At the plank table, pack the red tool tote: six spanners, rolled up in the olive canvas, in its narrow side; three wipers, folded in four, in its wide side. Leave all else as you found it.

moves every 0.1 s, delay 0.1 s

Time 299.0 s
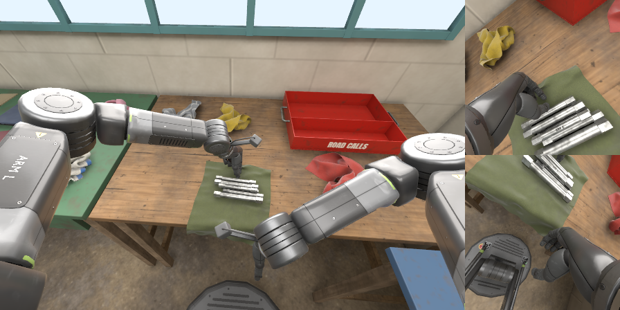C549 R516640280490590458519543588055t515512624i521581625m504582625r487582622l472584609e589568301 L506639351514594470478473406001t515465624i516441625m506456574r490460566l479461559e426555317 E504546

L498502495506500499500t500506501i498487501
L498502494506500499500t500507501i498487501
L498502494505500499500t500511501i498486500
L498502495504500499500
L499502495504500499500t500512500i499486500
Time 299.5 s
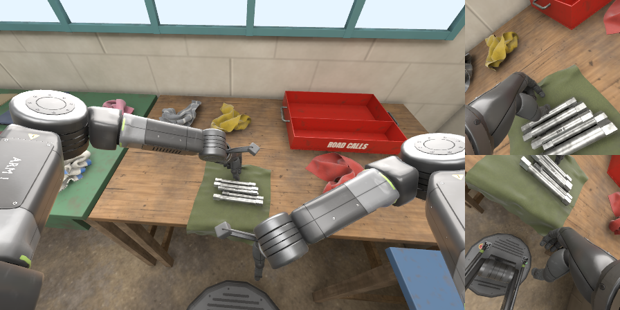C549 R516640280490590458519543588055t515512624i521581625m504582625r487582622l472584609e589568301 L505639349517596479477483404011t516471624i515433625m506456574r490460566l479461559e423555316 E504546

L499501495503500500500t499511500i499486500
L499501496503500500500t499512500i499486500
L499500497t499511500i499486500
L500498498503500502500
L501495500504500503500t500507501i500490501e506493502
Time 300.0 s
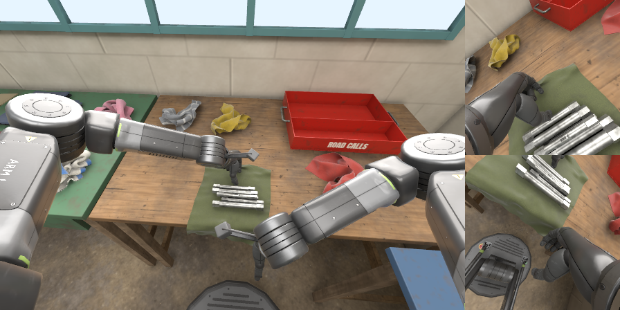C549 R516640280490590458519543588055t515512624i521581625m504582625r487582622l472584609e589568301 L505639347517597484477488403029t515484624i515422624m506456574r490460566l479461559e421556315 E504546

L502492502504500504500i500497501
L503490503504501505500t500499500i501503500
L502491503504501506500t501482498i502517499m500500498r500500498l500500499
L502493503504500505500t501478497i502521498m500500497r500500497l500500497
L502495502504500504500t500502500i500501500m500500501r499500500l500500501
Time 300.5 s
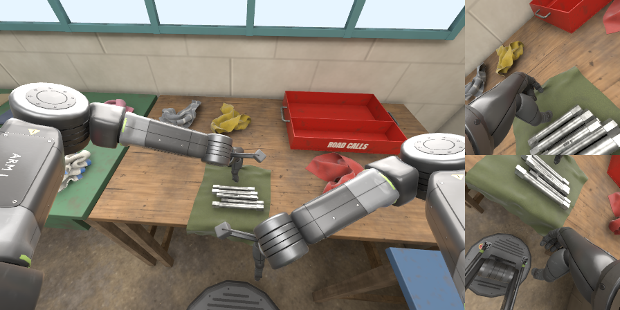C549 R516640280490590458519543588055t515512624i521581625m504582625r487582622l472584609e589568301 L505636349509599491477493403023t515478624i516425625m506456573r490460565l479461559e424552316 E504546

L501496502504500504500i499492501m500500502r500500501
L501498502504500504500t500517501i499486501r500500502l500500502
L501498502503500503500t500504500i500498500
L501499501503501503500t500506500i500496500
L501498501t500502500i500499500
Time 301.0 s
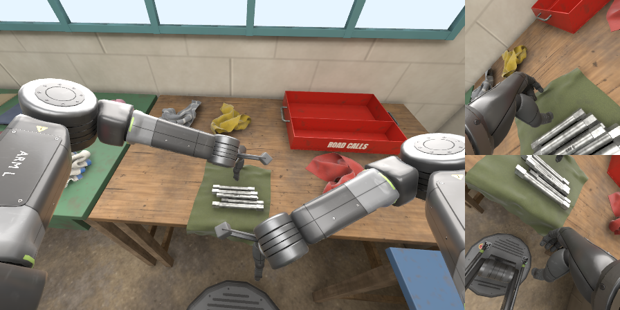C549 R516640280490590458519544588055t515512624i521581625m504582625r487582622l472584609e589568301 L506635351503600497477498403033t515486624i515420625m506456574r490460566l479461560e428551317 E504546

L501499500502500502500t500506500i500494500
L500499500i500496500
hold
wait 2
L501500499
L503502498500499500500
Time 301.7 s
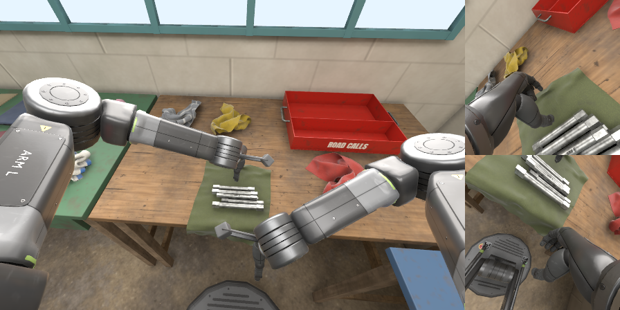C549 R516640280490590458519544588055t515512624i521581625m504582625r487582622l472584609e589568301 L506635351500600499477499403042t515492624i515414625m506456574r490460566l479461560e430551317 E504546

L505504498500498500500
L506506497500497500500
L506507497500497500500
L506508497500497500500
L503507498
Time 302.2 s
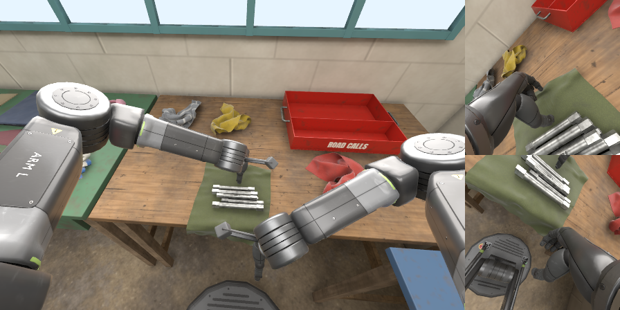C549 R516640280490590458519543588055t515512624i521581625m504582625r487582622l472584609e589568301 L508638351500600499480499402042t515492624i515414625m506456574r490460566l479461560e433554318 E504546

L501505499
L500503499
hold
hold
Lt500496500i500503500
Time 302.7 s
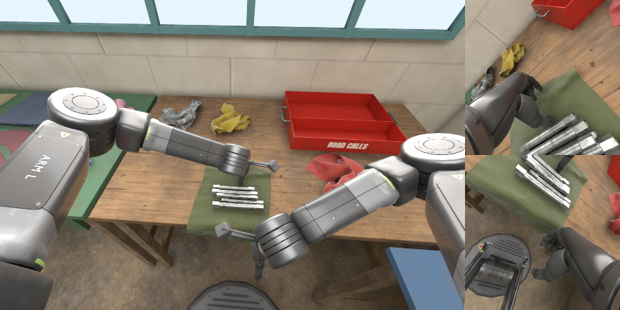C549 R516640280490590458519543588055t515512624i521581625m504582625r487582622l472584609e589568301 L510640351500600500482500402042t515492624i515415625m506456574r490460566l479461560e434556318 E504546

Lt500493500i500505500
Li500506500
Lt500495500
L499502498i500506500
Lt500497500
Lt500497500i500505500
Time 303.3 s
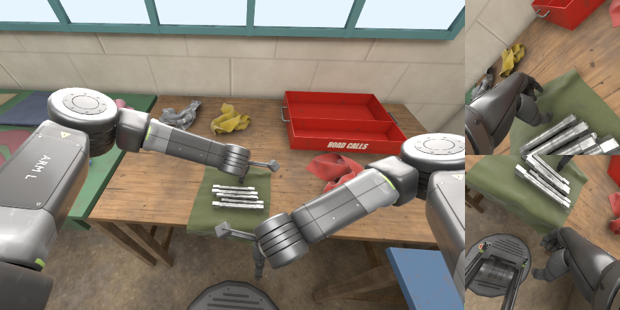C549 R516640280490590458519543588055t515512624i521581625m504582625r487582622l472584609e589568301 L510640351500600500482500402032t515485624i514419625m506456574r490460566l479461560e434556318 E504546

Lt500497500i501505500
Lt500496500i501505500
Li501505500
Lt500497500
Lt500497500i500505500
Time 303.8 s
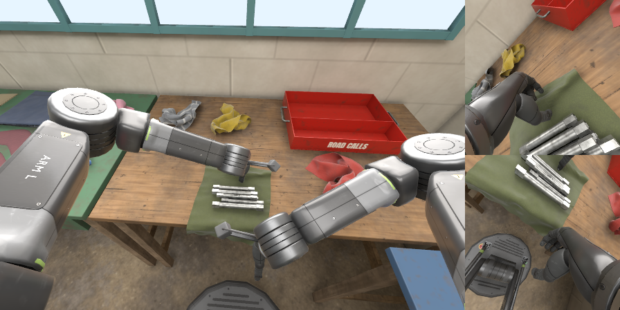C549 R516640280490590458519544588055t515512624i521581625m504582625r487582622l472584609e589568301 L510640351500600500482500402026t515480624i515422625m506456574r490460566l479461560e434556318 E504546

Lt500497500
Lt500497500i500505500
Lt500497500
Lt500497500i500505500
Lt500497500
Lt500497500i501505500
Lt500496500i501505500
Li501505500
Lt500497500i500505500
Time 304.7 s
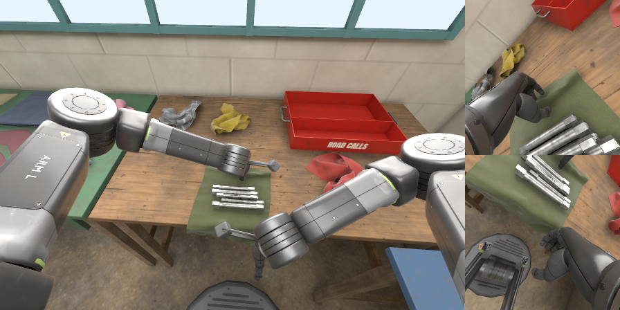C549 R516640280490590458519544588055t515512624i521581625m504582625r487582622l472584609e589568301 L510640351500600500482500402017t515473624i515427625m506456574r490460566l479461560e434556318 E504546

Lt500497500i500505500
Lt500497500i500506500
Lt500497500i500506500
Lt500497500i501507500
Lt500497500i501507499
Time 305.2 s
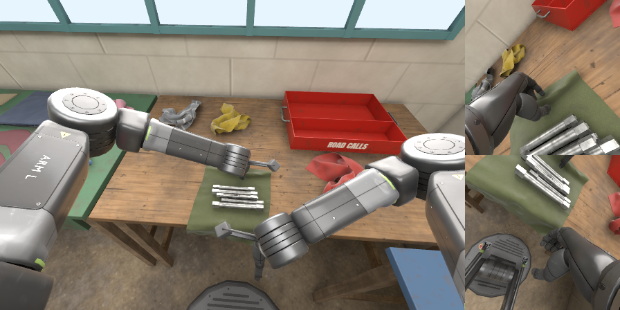C549 R516640280490590458519544588055t515512624i521581625m504582625r487582622l472584609e589568301 L510640351500600500482500402010t515469624i515431626m506456574r490460566l479461560e434556318 E504546

Lt500497500i501508499
Lt499496500
hold
Lt500495500i500504500
Lt500495500
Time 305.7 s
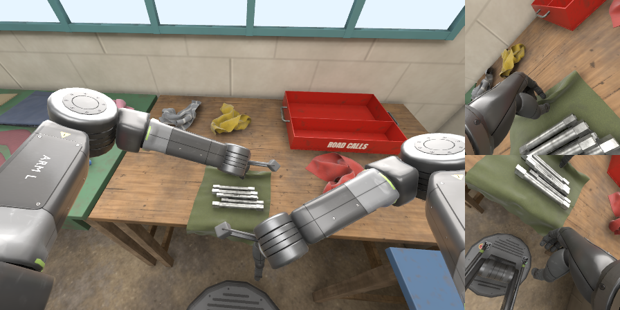C549 R516640280490590458519543588055t515512624i521581625m504582625r487582622l472584609e589568301 L510640351500600500482500402003t515465625i516439625m506456574r490460566l479461560e434556318 E504546

Lt500494499i500504500
Lt500493499i501504500
Lt500493499i501504500
Lt500494500i501505500
Lt500496500i500505500
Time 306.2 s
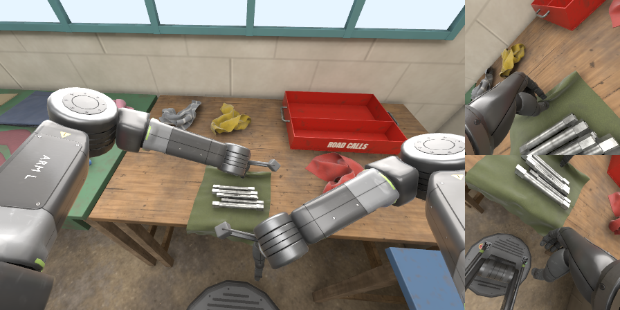C549 R516640280490590458519543588055t515512624i521581625m504582625r487582622l472584609e589568301 L510640351500600499482500402000t515461625i516443626m506456574r490460566l479461560e434556318 E504546

Lt500498499
Lt502481493i503517494m500500498r500500499l500500499
Lt504466484i506530484m500500497r500500497l500500497
Lt506455475i509539474m500500497l501500497
Li508538475m500500497r500500497
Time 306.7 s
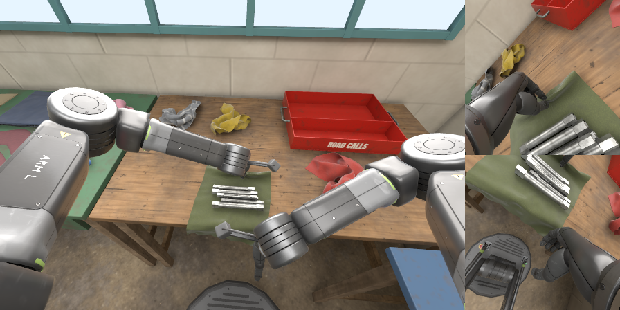C549 R516640280490590458519543588055t515512624i521581625m504582625r487582622l472584609e589568301 L510640351500600499482499402000t515460625i517446626m506456573r490460565l478461559e434556318 E504546

Lt506457476m500500497r500500497l501499498
Lm500500497l501500498
Lm500500497r500500497l500500498
Lm500500497r500500497l500500498
Lm500500497l500500498
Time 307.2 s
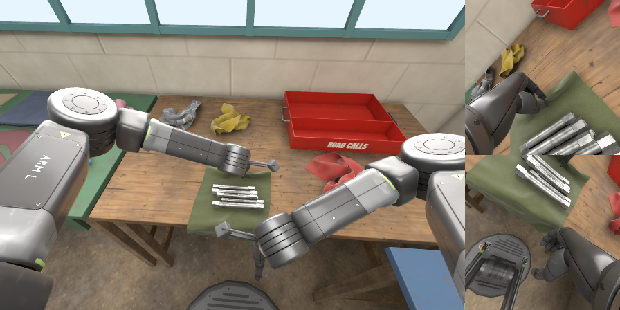C549 R516640280490590458519543588055t515512624i521581625m504582625r487582622l472584609e589568301 L510640350500600499482499402000t514459625i516445626m506456568r490460561l479460555e434556318 E504546

Lm500500497r500499497l500499498
Lm500500497l500499498
L499502500m500499498
L499501501m500499498r499499499l500499499
L499500502
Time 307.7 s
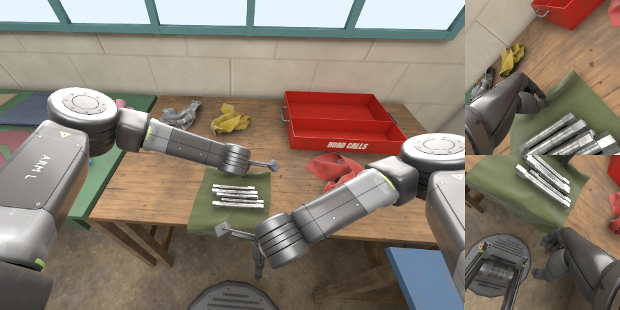C549 R516640280490590458519543588055t515512624i521581625m504582625r487582622l472584609e589568301 L510640350500600499482499402000t514459625i516445626m506456564r490459557l479459552e434556318 E504546

L499498503501500500500r499499499
L499496505r500498499
L500495507e501495500
L501495509e505495501
L502496510
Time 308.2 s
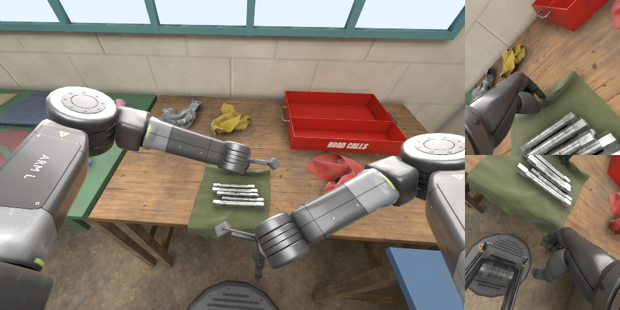C549 R516640280490590458519543588055t515512624i521581625m504582625r487582622l472584609e589568301 L510639352500600500482500402000t514458625i516445626m506455562r490457556l478458551e435555318 E504546

L501496510
L501494508
L501493504
L500490501
L499488496
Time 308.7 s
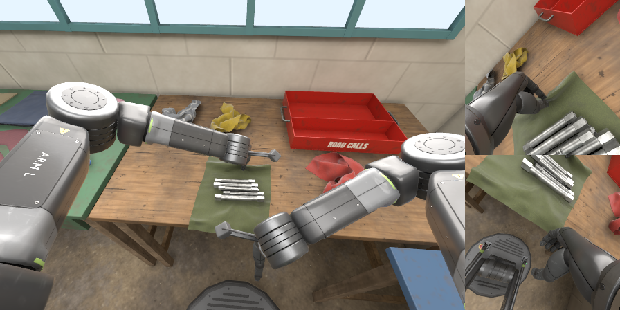C549 R516640280490590458519543588055t515512624i521581625m504582625r487582622l472584609e589568301 L510637357500600500482500402000t514458625i516445626m506455562r490457556l478458551e436553318 E504546

L498486492
L497487490499500500500
L497488488
L496489486498500501500e497491499
L496490485498500501500e498491499
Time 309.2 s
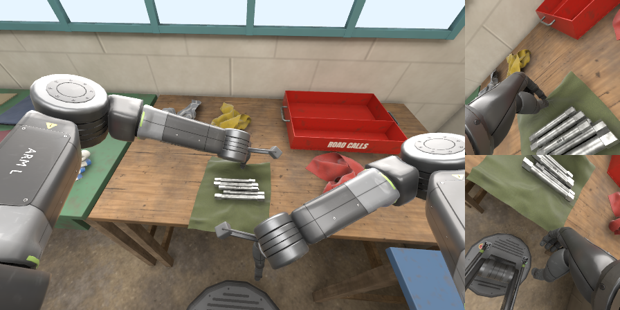C549 R516640280490590458519544588055t515512624i521581625m504582625r487582622l472584609e589568301 L509631353500600499482499402000t514458625i516445626m506455562r490457556l478458551e433549318 E504546

L496493485498500500500e497493499
L496495485498500500500
L496496485498500500500
L496497485498500500500
L496498485498500501500
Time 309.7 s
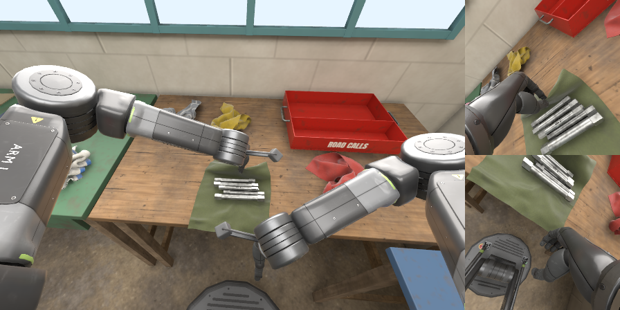C549 R516640280490590458519544588055t515512624i521581625m504582625r487582622l472584609e589568301 L508628345500600496482496402000t514458625i516445626m506455562r490457556l478458551e431546317 E504546

L496498486498500501500
L497499486
L497501487498500500500
L497501487
L497501488498500500500e499498499
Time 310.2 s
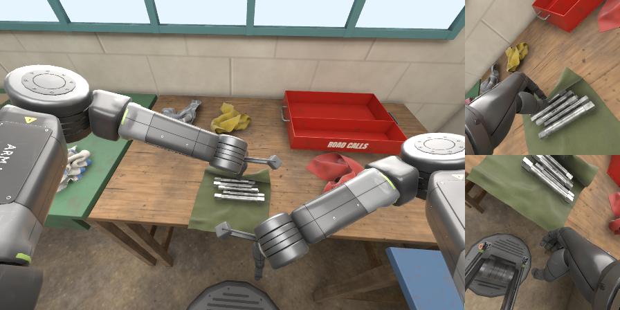C549 R516640280490590458519544588055t515512624i521581625m504582625r487582622l472584609e589568301 L506628339499600493482493402000t514458625i516445626m506455562r490457556l478458551e429546317 E504546

L497501489
L498501490499500501500
L498502492499500501500
L499500495499500500500
L499499496
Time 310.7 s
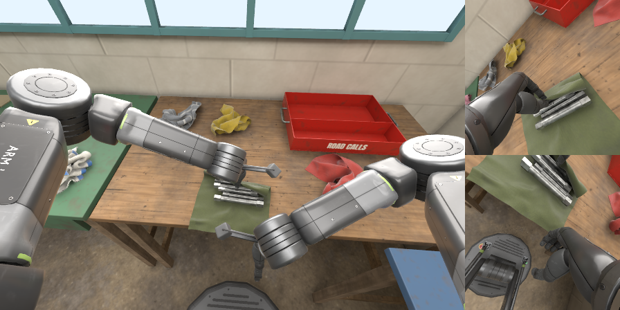C549 R516641280490590458519544588055t515512624i521581625m504582625r487582622l472584609e589568301 L505630334498600490482490402000t514458625i516445626m506455562r490457556l478458551e428547317 E504546

hold
hold
hold
hold
L500498502
L501497504501500500500
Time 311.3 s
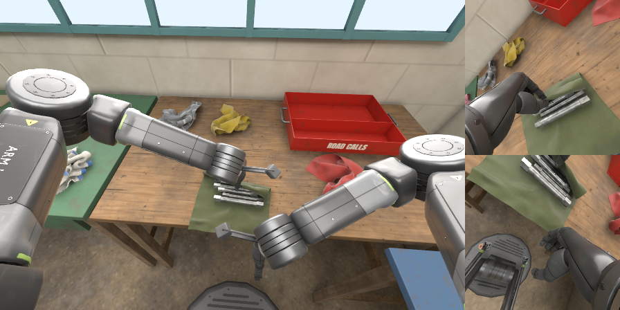C549 R516641280490590458519543588055t515512624i521581625m504582625r487582622l472584609e589568301 L504630333498599490482490402000t514458625i516445626m506455562r490457556l478458551e428547317 E504546

L501496507502500500500
L501495509503500500500
L502494512504500499500
L502493512504500499500
L501492510503500499500
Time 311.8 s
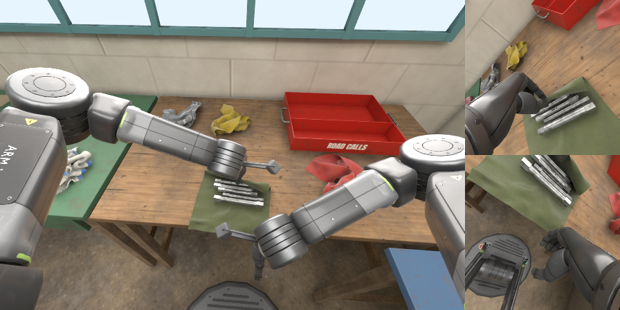C549 R516641280490590458519543588055t515512624i521581625m504582625r487582622l472584609e589568301 L505628338499600494482494402000t514458625i516445626m506455562r490457556l478458551e428546317 E504546

L501491507503500499500
L501491504503500500500e501493500
L500492500502500500500e501493500
L500492498502500500500
L499492497
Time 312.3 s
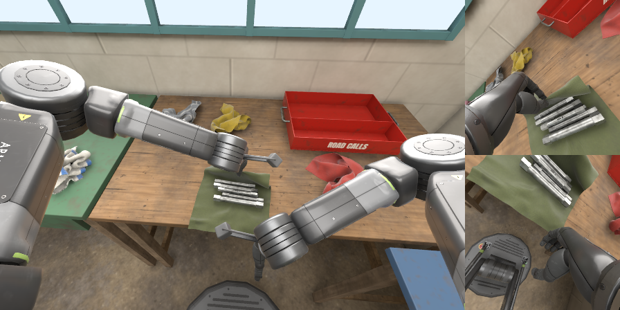C549 R516640280491590457519544588055t515512624i521581625m504582625r487582622l472584609e589568301 L506624341500600498482498402000t514458625i516445626m506455562r490457556l478458551e428543316 E504546

L499493495
L498495493
L498497491
L498498490
L498500490
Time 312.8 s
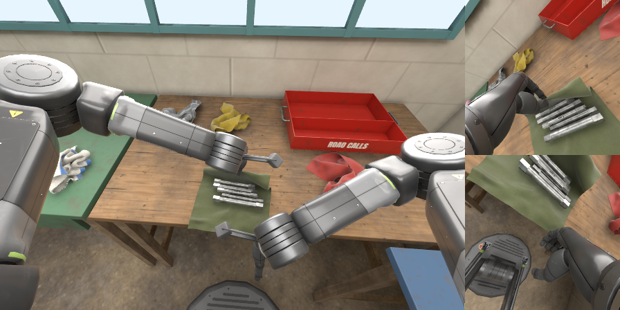C549 R516640280490590458519543588055t515512624i521581625m504582625r487582622l472584609e589568301 L505621338500600500482500402000t514458625i516445626m506455562r490457556l478458551e427542316 E504546

L498501489499500500500
L498503489498500500500
L498503489498500500500
L498504489498500500500
L498505489498500501500e503500500
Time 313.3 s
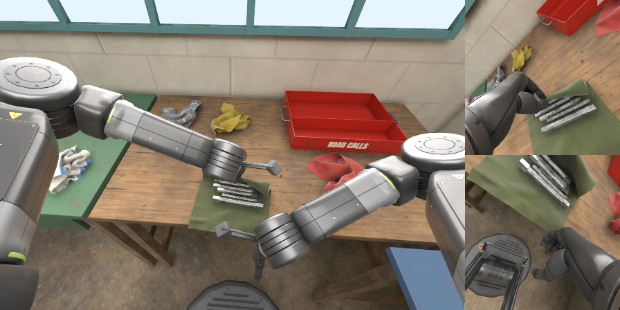C549 R516640280490590458519544588055t515512624i521581625m504582625r487582622l472584609e589568301 L504622333500600498482498402000t514458625i516445626m506455562r490457556l478458551e427543316 E504546

L498506490498500501500
L499506491498500500500
L498508491498500500500
L498506491498500500500
L498506492
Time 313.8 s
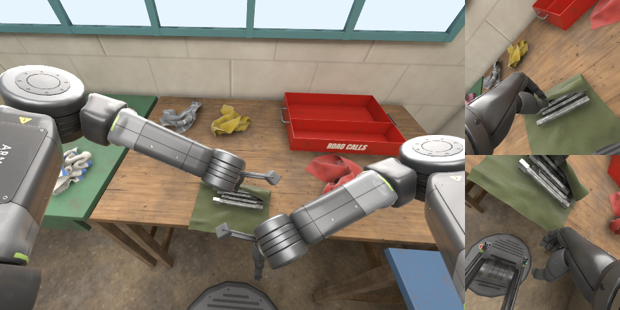C549 R516641280490590458519544588055t515512624i521581625m504582625r487582622l472584609e589568301 L503627329499600494482494402000t514458625i516445626m506455562r490457556l478458551e427546317 E504546

L499505493498500501500
L499503495
L500502496
hold
hold
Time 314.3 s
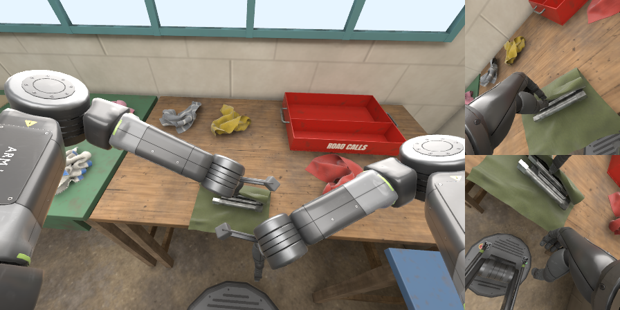C549 R516641280490590458519544588055t515512624i521581625m504582625r487582622l472584609e589568301 L503630326498600492482491402000t514458625i516445626m506455562r490457556l478458551e427547317 E504546

hold
hold
R498497500501500500500 L500498501499500500500
R495495502503500499500 L500496504
R490491505505500499500 L501494508497500500500
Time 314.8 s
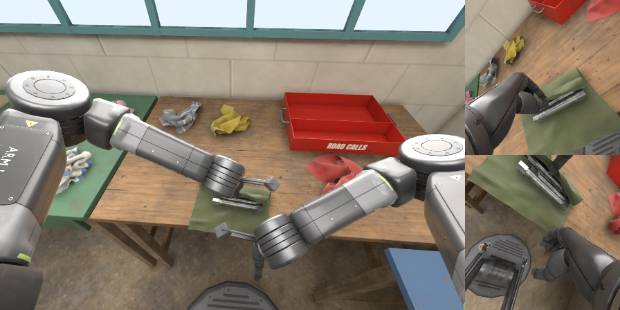C549 R516641280491590458519543588055t515512624i521581625m504582625r487582622l472584609e589568301 L503630327498600491482491402000t514458625i516445626m506455562r490457556l478458551e427547317 E504546

R486488507508500498500 L502493511496500500500
R483484508510500498500 L503492514495500501500
R481483510511500498500 L503491515495500501500
R481486513512500498500 L503491515495500501500
R481490515514500497500 L503493515494500501500
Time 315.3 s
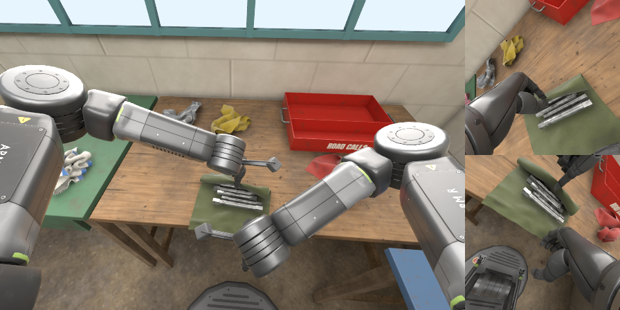C549 R508634286494596473520527594055t515512624i521581625m504582625r487582622l472584609e578565306 L504627333497598483482483403000t514458625i516445626m506455562r490457556l478458551e427545317 E504546

R481496519514500497500 L503495515494500501500
R482501522514500497500 L503495514494500501500e506497501
R484506524514500497500 L502496513495500501500e506498501
R486508523514500497500 L502497511496500501500e506499501
R490508520512500498500 L503497508497500500500
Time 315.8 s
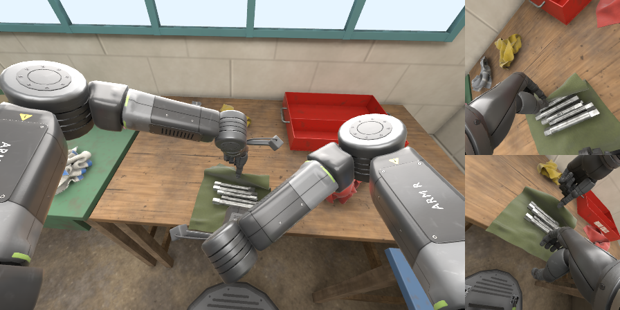C549 R499635298500600498521502598055t515512624i521581625m504582625r487582622l472584609e562564309 L506624341495596473483472405000t514458625i516445626m506455562r490457556l478458551e430544317 E504546

R494507516509500498500 L502498505498500500500
R498507513506500499500 L501498503
R500506511504500499500 L501498502
R502504510503500500500 L501498501500500500500
R502502509502500500500
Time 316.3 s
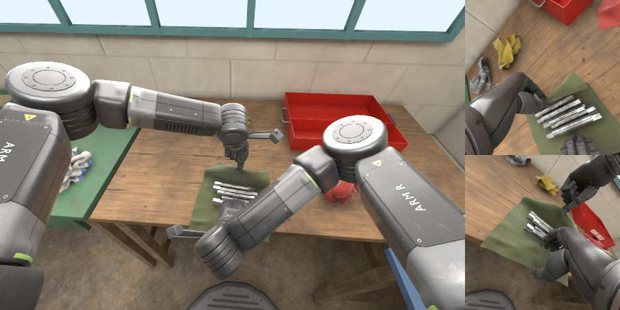C549 R497639307503599510521489597055t515512624i521581625m504582625r487582622l472584609e556565309 L506624343495595470483470406000t514458625i516445626m506455562r490457556l478458551e431544317 E504546

R503501509
R503500508
R502499508
R502499508 L500499500
R502499508
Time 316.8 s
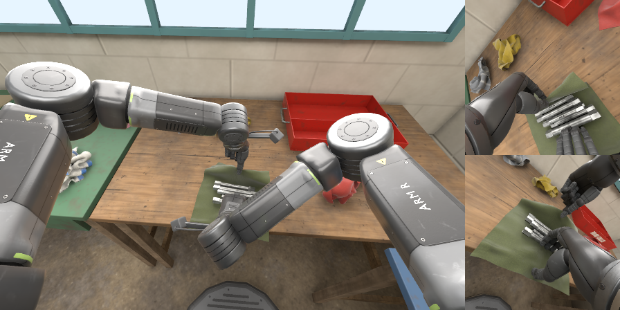C549 R498639312503599512521488597054t515512624i521581625m504580625r487582622l472584609e558563309 L506624343495595470483470406000t514458625i516445626m506455562r490457556l478458551e431544317 E504546

R502499507
R501499505i500501500
R501499503m500503501
hold
hold
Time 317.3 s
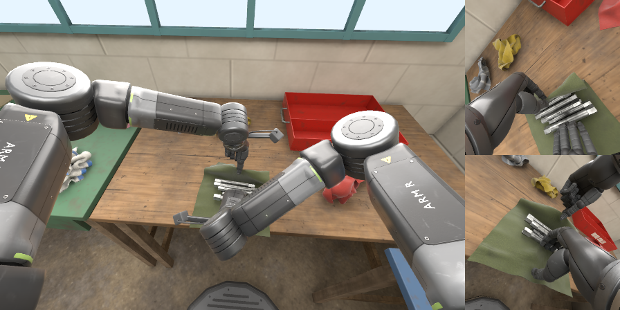C549 R499639315503599512521488597055t515512624i521581625m504581625r487582622l472584609e559562309 L506624343495595470483470406000t514458625i516445626m506455562r490457556l478458551e431544317 E504546

hold
Rm500503500 L501497500
hold
L501495499
Rm500503501 L500494499
